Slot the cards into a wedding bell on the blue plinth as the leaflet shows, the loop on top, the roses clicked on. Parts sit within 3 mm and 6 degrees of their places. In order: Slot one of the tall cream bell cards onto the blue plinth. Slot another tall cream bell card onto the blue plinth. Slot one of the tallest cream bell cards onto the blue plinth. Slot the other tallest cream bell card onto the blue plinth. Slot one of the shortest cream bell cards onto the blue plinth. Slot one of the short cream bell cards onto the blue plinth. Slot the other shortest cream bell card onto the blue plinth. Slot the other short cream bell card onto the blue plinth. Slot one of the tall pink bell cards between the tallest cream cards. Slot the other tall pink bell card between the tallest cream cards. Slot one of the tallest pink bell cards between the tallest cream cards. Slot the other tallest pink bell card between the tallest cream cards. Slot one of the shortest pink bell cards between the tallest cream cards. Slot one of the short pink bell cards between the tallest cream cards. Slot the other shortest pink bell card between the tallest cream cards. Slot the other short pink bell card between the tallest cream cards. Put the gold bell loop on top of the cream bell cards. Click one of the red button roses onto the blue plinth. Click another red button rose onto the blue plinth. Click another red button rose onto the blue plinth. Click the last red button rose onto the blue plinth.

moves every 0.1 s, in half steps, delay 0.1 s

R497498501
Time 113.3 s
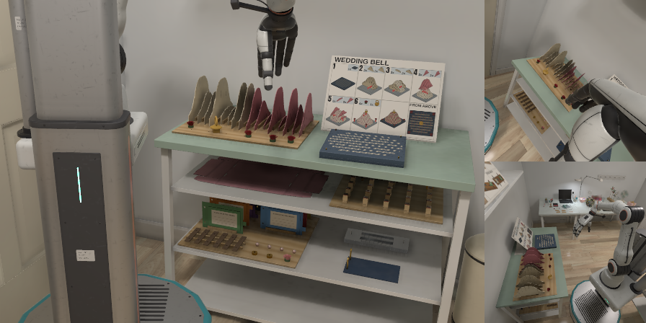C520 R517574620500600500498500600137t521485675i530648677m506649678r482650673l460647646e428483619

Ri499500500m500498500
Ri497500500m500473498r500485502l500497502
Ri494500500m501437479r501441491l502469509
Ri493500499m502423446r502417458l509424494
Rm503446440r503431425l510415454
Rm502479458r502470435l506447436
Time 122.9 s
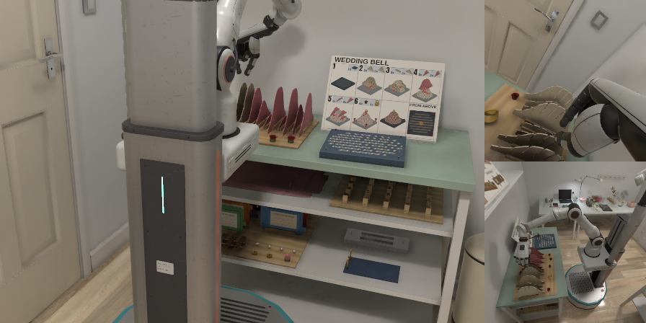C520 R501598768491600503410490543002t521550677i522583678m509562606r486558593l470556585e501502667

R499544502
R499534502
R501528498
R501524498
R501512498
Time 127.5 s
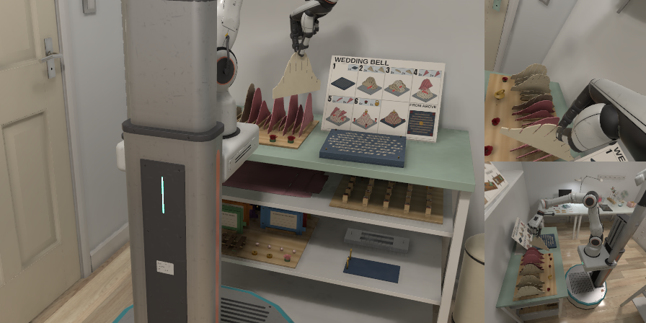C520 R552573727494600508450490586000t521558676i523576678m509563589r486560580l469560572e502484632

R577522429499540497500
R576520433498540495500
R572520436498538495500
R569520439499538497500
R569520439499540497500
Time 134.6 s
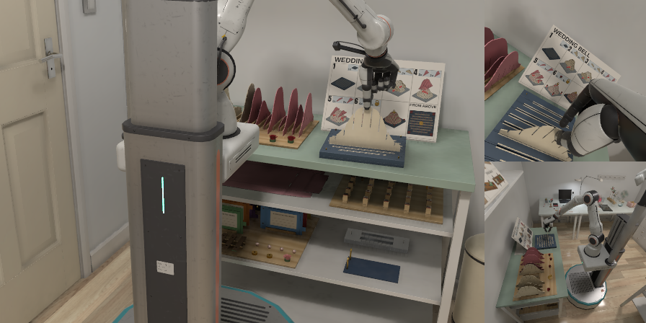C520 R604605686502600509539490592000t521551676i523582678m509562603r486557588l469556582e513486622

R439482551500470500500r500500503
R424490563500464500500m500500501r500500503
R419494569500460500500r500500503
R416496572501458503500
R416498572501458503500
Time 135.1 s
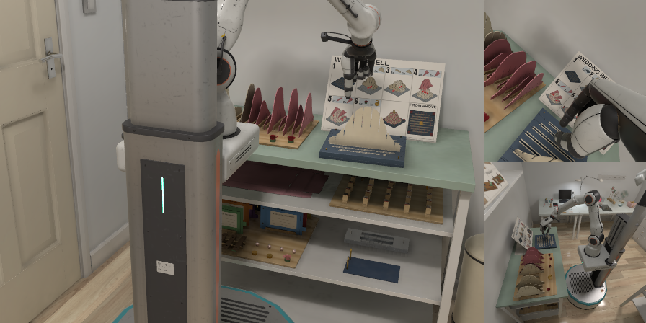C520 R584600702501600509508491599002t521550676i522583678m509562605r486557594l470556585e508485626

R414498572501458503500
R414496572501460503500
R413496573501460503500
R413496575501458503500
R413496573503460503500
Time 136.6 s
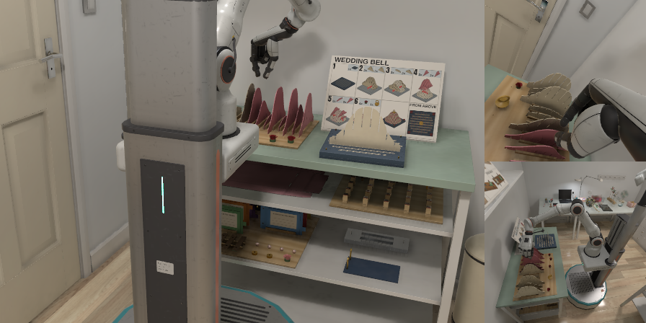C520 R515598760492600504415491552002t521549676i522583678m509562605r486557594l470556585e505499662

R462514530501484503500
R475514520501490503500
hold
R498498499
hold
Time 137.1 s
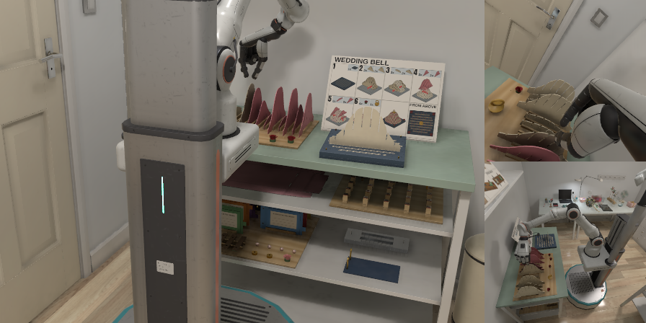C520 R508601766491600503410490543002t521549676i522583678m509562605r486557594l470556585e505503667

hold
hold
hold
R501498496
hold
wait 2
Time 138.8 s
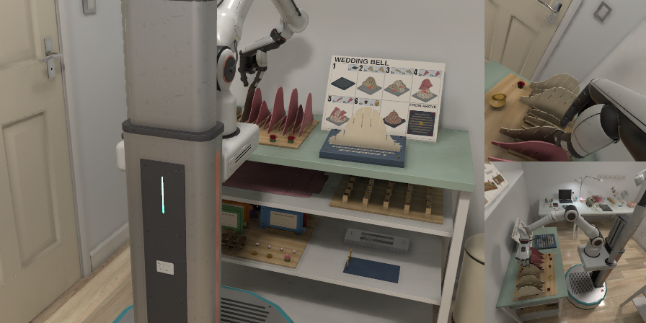C520 R508610766491600502410491544002t521549676i522583678m509562605r486557594l470556585e506506670

Rt500504500i501495500
Rt500504500i501495500
Rt500504500i501495500
Rt500504500i500495500
Rt500504500
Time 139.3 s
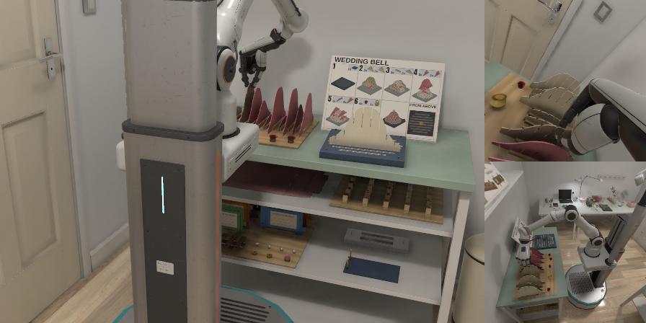C520 R508610766491600502410491544000t521555677i523577679m509562605r486557594l470556585e506506670

R501494498t500502500
R501480498t500504499i501495498m500500499r499500499l500500499
R501466498t501508497i502490496m500500496r500500496l500500497
R501460498t501512495i502487495m500500495l501500496
R501464498m500500495r500500496l501501496
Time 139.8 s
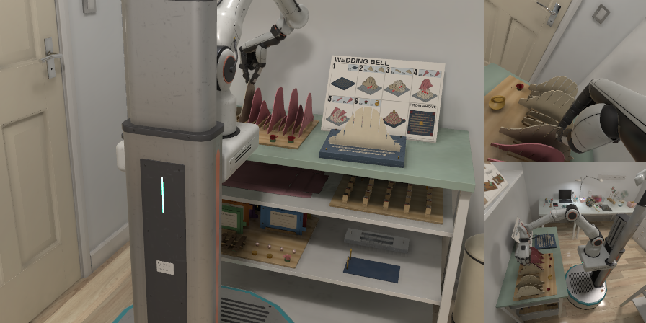C520 R508604766491600503411491544000t521556676i524574678m509562602r486557591l470556582e505504668

R501480498t501512496m500500496r500500496l501501496
Rm500500496r500500496
Rm500500496r500501496l500501497
Rm500500496r499501496l500501497
R499492497m500500496r499501496l500501497
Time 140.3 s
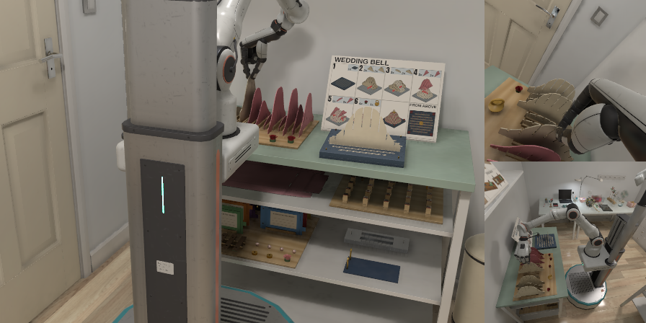C520 R508602766491600502411491544000t521556676i523574678m509562595r486558585l470558576e505504668

R500466500m500500496r500501496l500501497
R502434501m501501496r500501497l500501497
R502406501
R503394499m500501498r499502499l500501499
R508384497
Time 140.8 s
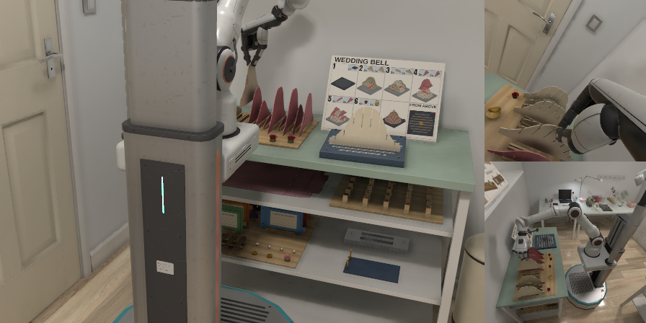C520 R509583767491600503411491544000t521556676i523574678m510563590r486559580l469559573e503500664

R521386489498504499500
R550410470497510501500r500502499
R577444451499516502500
R597482439500522500500
R603508435500524500500
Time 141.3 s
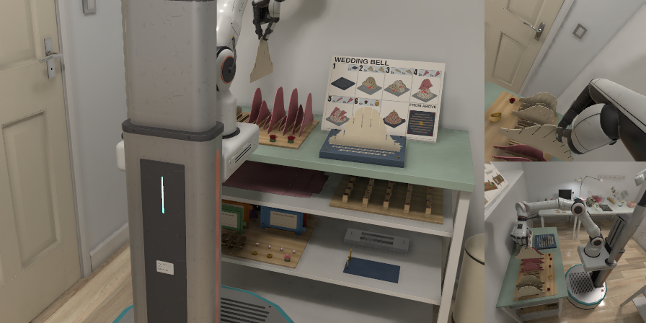C520 R524564758492600504416491554000t521556676i523574678m509564589r486561580l469560572e505494655

R601524434500524500500
R602526432498526499500
R599524434498530499500
R600524436499534497500
R601524434499538497500
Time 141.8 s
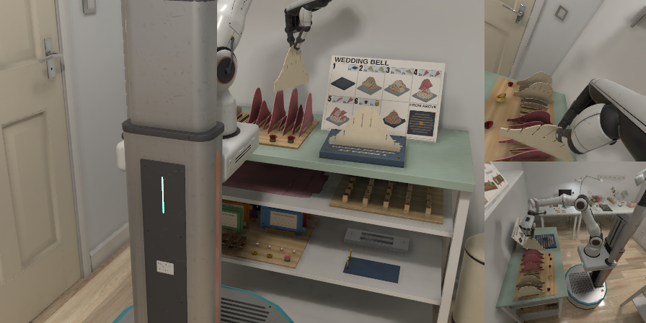C520 R550570742492599506432490572000t521556676i523574678m509564589r486561580l469560572e510492646

R596522435500542496500
R591522439500544496500
R585520443501544496500
R581520446500546496500
R574518449500546496500
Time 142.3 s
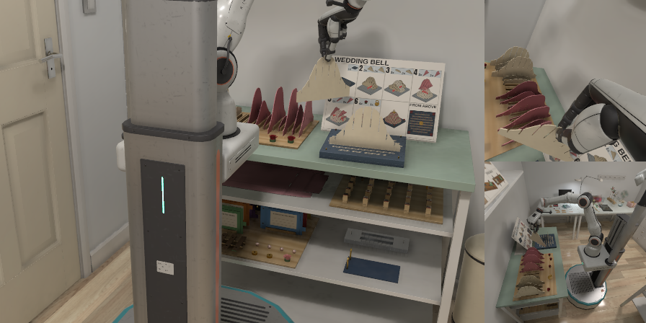C520 R578577725496600509470490595000t521556676i523574678m509564589r486561580l469560572e513488635

R570516454500546496500
R567516455500546496500
R567516455500546496500
R564516456500544494500
R564522458500544494500
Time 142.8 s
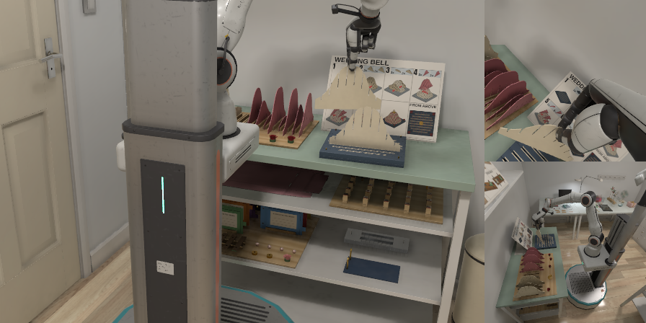C520 R597582713501600510512490599000t521556676i523574678m509564589r486561580l469560572e511487629

R558532462498540495500
R543540472497532497500
R531546482500522496500
R518546488500514496500
R509542493499508497500
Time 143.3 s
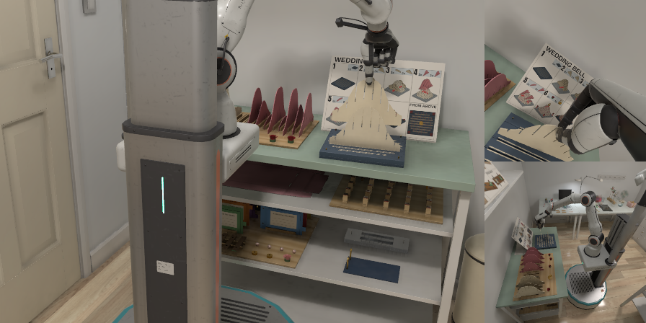C520 R609593706504600508538491592000t521556676i523574678m509564589r486561580l469560572e514488629

R503532497499504497500
R498524499
R497514501
R498508499
hold
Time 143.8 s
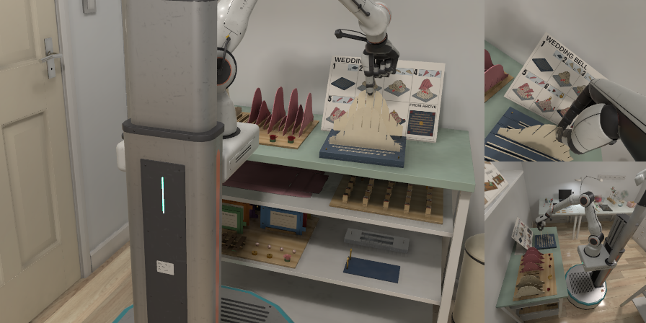C520 R610600705505600508539491591000t521556676i523574678m509564589r486561580l469560572e516489630

hold
hold
hold
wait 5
R496498500
hold
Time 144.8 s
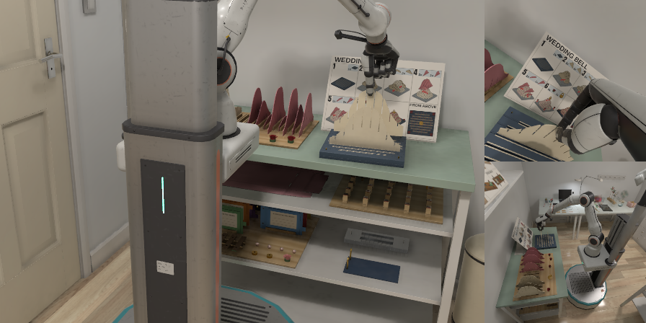C520 R610600705505600508539491591000t521556676i523574678m509564589r486561580l469560572e516489630

hold
hold
R499506497503500499500
R499514497503502499500
R499518497
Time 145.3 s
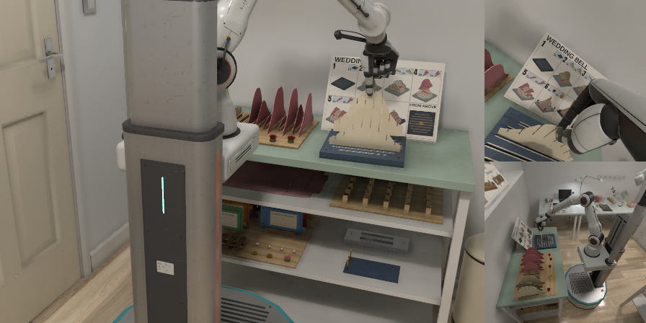C520 R610600706506599508539490591000t521556676i523574678m509564589r486561580l469560572e516489630

R498514499501500498500
R498512499
R498510499
R496510499
R496510499
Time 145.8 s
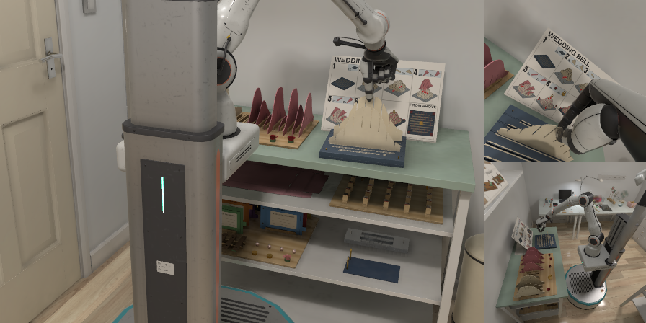C520 R610605705506599509540489591000t521556676i523574678m509564589r486561580l469560572e518490630

R496506500
hold
R501500498501500503500
R505502498502500505500
R503502497
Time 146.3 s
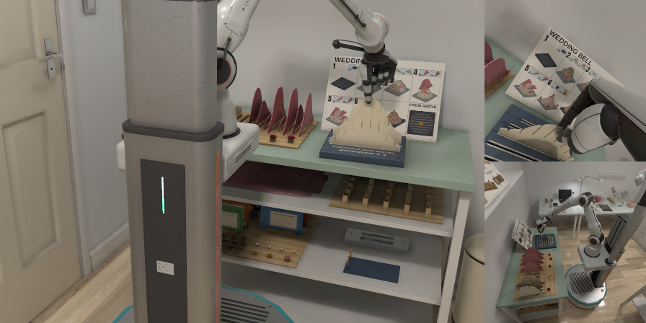C520 R610607705505599509540489591000t521556676i523574678m509564589r486561580l469560572e520491631

hold
hold
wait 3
R501502498501500503500
R504504500
R504506500501500503500
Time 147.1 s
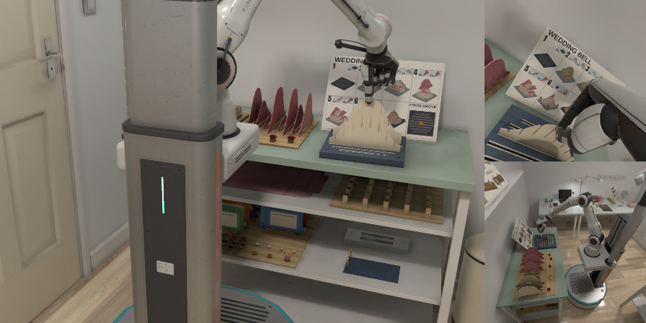C520 R610608705503599510540490591000t521556676i523574678m509564589r486561580l469560572e521492631

R500508500
R496510499
R496510499
hold
hold
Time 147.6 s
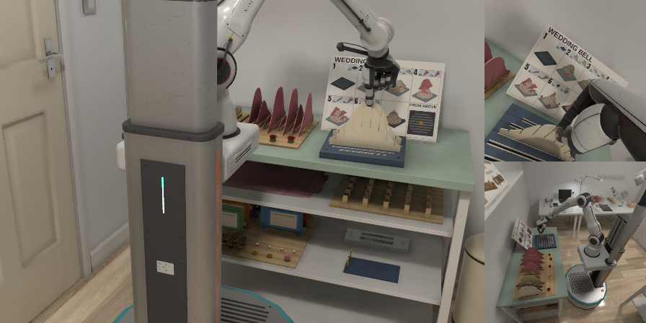C520 R610610705502599510540490591000t521556676i523574678m509564589r486561580l469560572e522492631

Rt501509497i501492497
Rt500503499i500497499
Rt500499500i500501500
Rt500499500i500501500
Rt500498500i500502500
Rt500498500i500502500
Rt500497500i499503500
hold
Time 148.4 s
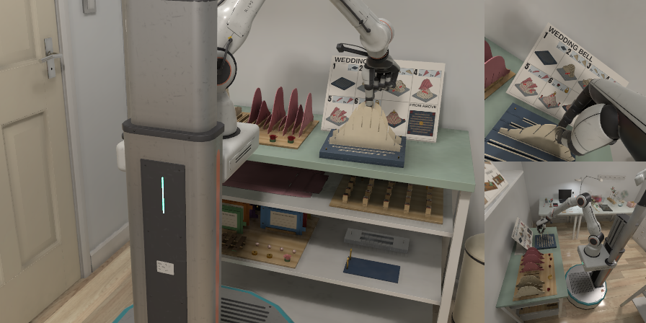C520 R611610705502599510540490591000t521553676i523577678m509564589r486561580l469560572e522493631

Rt500499500i499504500m500497505r500497504l501497504
Rm500496507r500496506l500498504
R498496499m500499510r500497509l501497507
R498480499i500502500m500500506r500499505
R496462500t500498500i499503500r500500503l501500502
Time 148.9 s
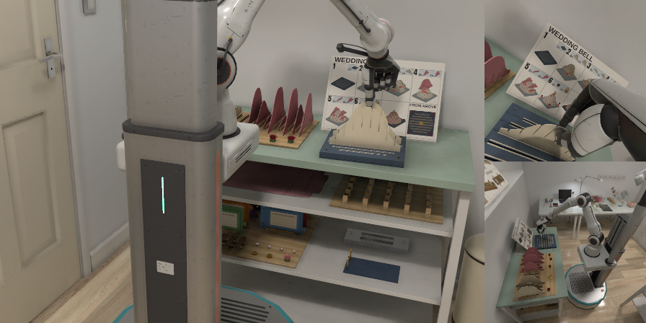C520 R610610705502599510540490591000t521552676i523581678m509561599r486557587l469556579e522492631

R477456510500492500500m500500503r500500503l500500502
R454462523500484500500m500500503l500500502
R429474539500476500500i500501500m500500503r500500503l500500502
R413486547500468500500m500501503r500500503l501500502
R402492554500464500500l501500502
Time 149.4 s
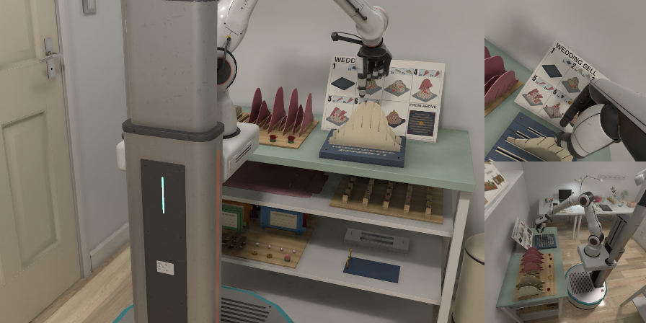C520 R601601710502599511530489595001t521550676i522583678m509561603r486557591l469556582e516489631

R397492554499462502500
R395494555499462502500l500499502
R396494556501462503500
R394494557501462503500
R393494559501462503500
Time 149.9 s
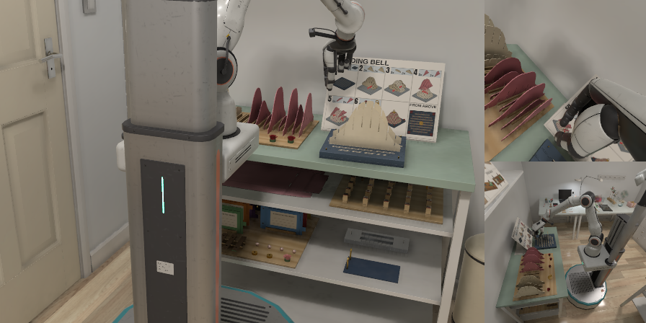C520 R571599727499599510492490599002t521550676i523583678m509562605r486557594l469555585e508487635

R394494557501462503500
R394494557501462503500
R394494557501464503500
R393494559501464503500
R394494557501464503500
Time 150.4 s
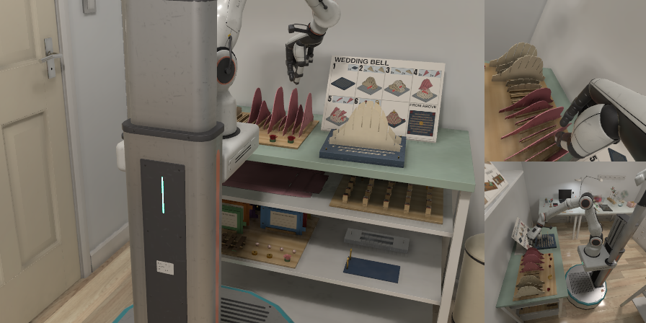C520 R542598742495600508458491590002t521550676i523583678m509562605r486557594l469555585e503488642

R393494559501464503500
R394494557501464503500
R396492558501466503500
R394494557503466503500
R396494558503466503500
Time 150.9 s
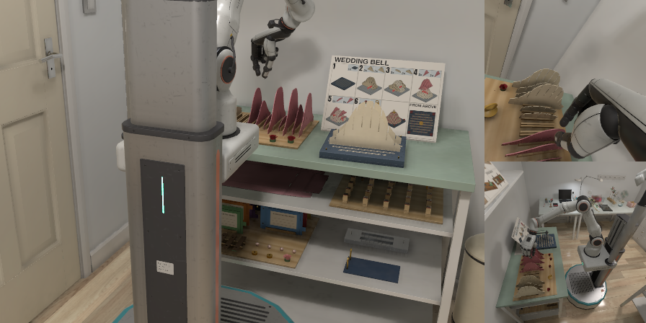C520 R513597758493600506431491572002t521550676i523583678m509562605r486557594l469555585e499492654

R399494555501468503500
R410494549502472501500
R424498541502476501500
R435502535501480503500
R450508528503484503500
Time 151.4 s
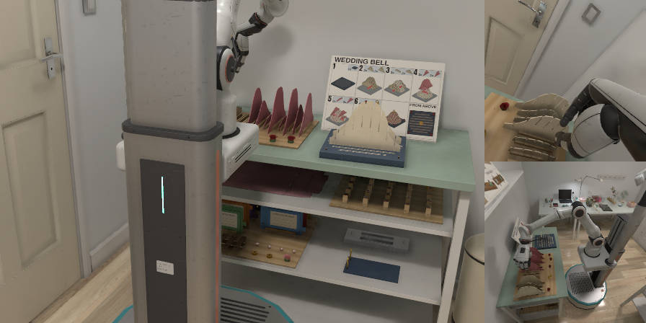C520 R488596771492600503414491550002t521550676i523583678m509562605r486557594l469555585e495499666

R462512520503488503500
R479510509501494503500
hold
hold
hold
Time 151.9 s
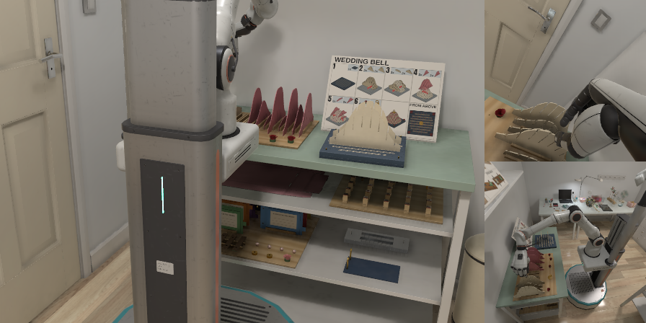C520 R480598775490599503410490543002t521550676i523583678m509562605r486557594l469555585e494502670

hold
hold
R503498499
hold
R503498497
hold
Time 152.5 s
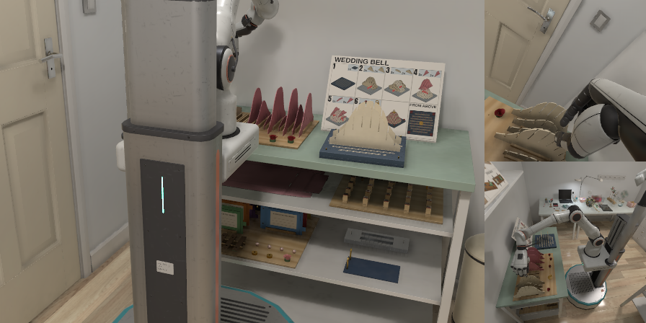C520 R481598775490599503410489543002t521550676i523583678m509562605r486557594l469555585e494502670

hold
hold
R497514501499500497500
R495528502497500497500
R496532500
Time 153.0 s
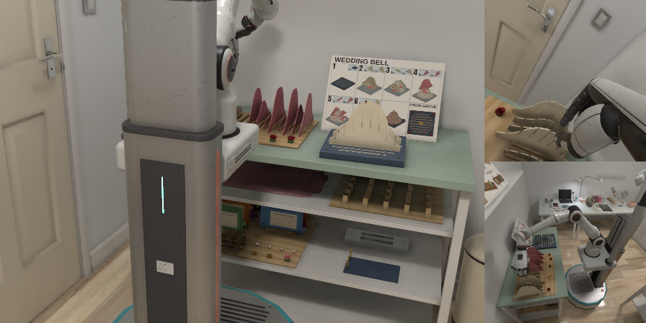C520 R481602776491600502410491543002t521550676i523583678m509562605r486557594l469555585e494503672

R498524499
R501520498
R501518498
R501510498
hold
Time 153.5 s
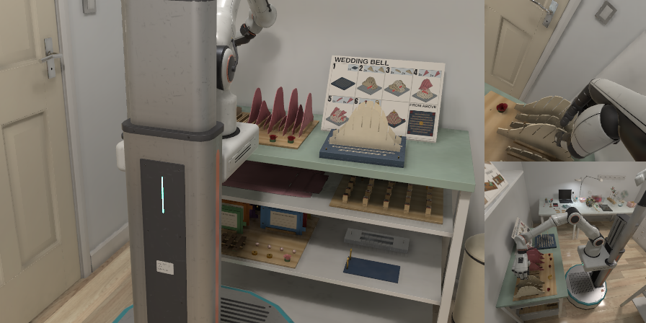C520 R480608776491600502410491543002t521550676i523583678m509562605r486557594l469555585e494505674

hold
Rt500501500i500499500
Rt500504500i500496500
hold
Rt500503500i500496500
Rt500503500i500496500
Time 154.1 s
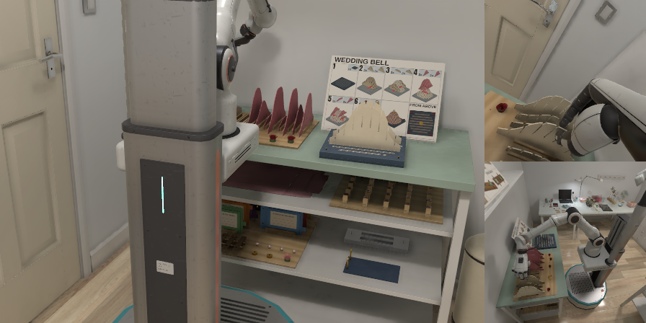C520 R480607776491600502410491543000t521553676i523580678m509562605r486557594l469555585e494505673

Rt500503500i500496500
Rt500503500i501495500
Rt500503500
Rt500502499i500497499l501500499
Rt501507498i501493497m500500497r500500497l501501497
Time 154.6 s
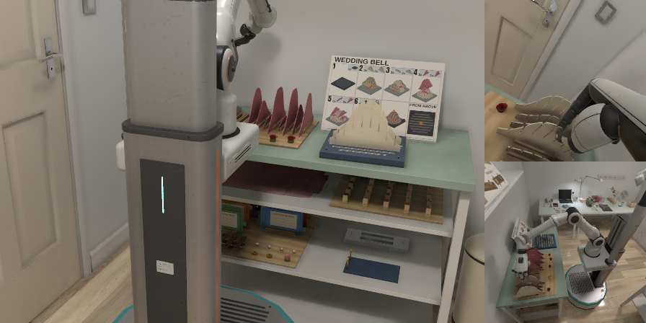C520 R480607776491600502410491543000t521556677i523576679m509562605r486557594l470555585e494505673

Rt501511496i502489495m500499495r500500496l501501496
Rt501511496r500500496l501501496
R501496496t501511496i502489496m500500495r500500496l501501496
R501480496m500500495r500500496
R501464498r500501496l500501497
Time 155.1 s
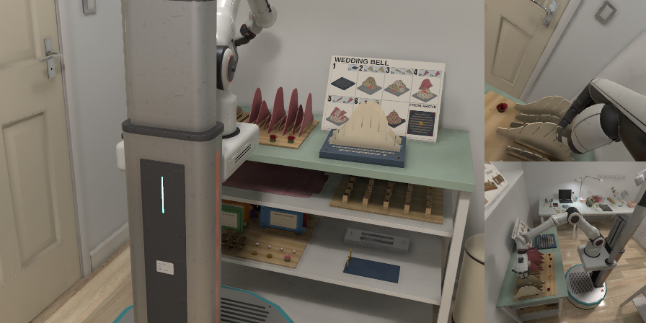C520 R480606776491600502410491543000t522557676i524575678m509562598r486557587l470557579e494504673

R500458500m500500496r500501496l500501497
R501466498m500500496r500501496l500501497
R501478498
Rm500501496r499501497l500501497
hold
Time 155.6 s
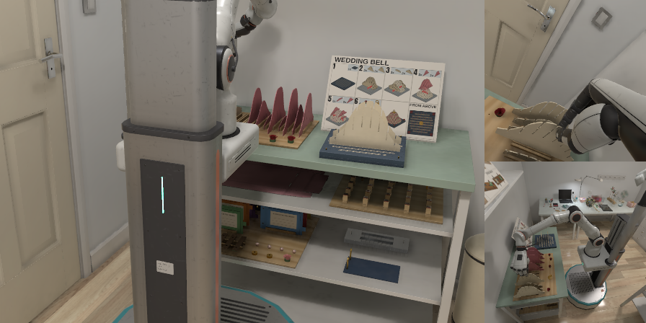C520 R480599776492600502410491543000t521557676i524575678m509562592r486558582l470558574e493503671

Rm500501497r499502498l500501498
R501494498
R501468498
R501436498m500501500r500502499
R504408495
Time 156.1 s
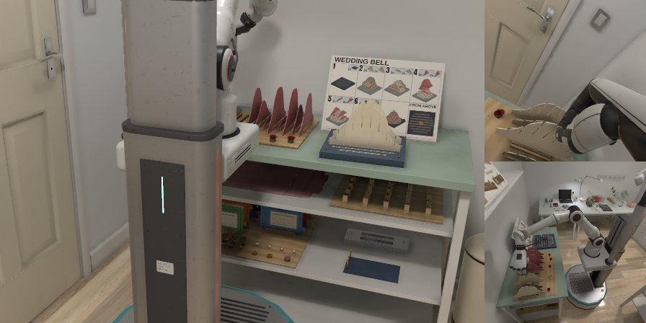C520 R480592776491600502410491543000t521557676i524575678m509563589r486560580l469559572e493501669

R512394492500502500500
R531396480500512500500
R554408465498520499500
R580438450500528500500
R595468438500534500500
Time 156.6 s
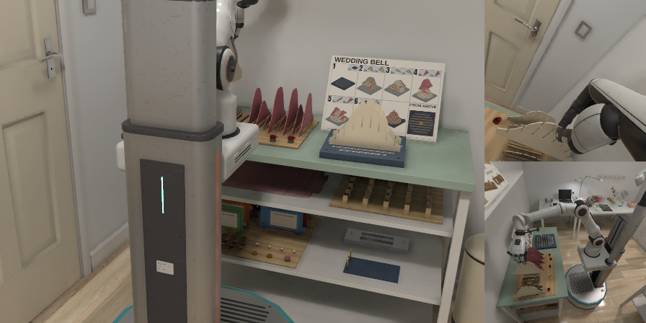C520 R492568770492600504417491556000t521557676i524575678m509564589r486561580l469559572e494492656

R604486433500538500500
R604492433498538499500
R602496432498536499500
R602496431499536497500
R604496433499536497500
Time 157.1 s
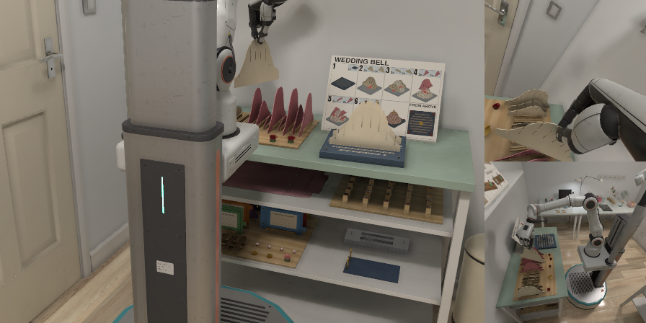C520 R520566752493600507442490581000t521557676i524575678m509564589r486561580l469559572e494484638

R604494433499538497500
R604496433499536497500
R604496431499536497500
R604496433499536497500
R601494434499536497500
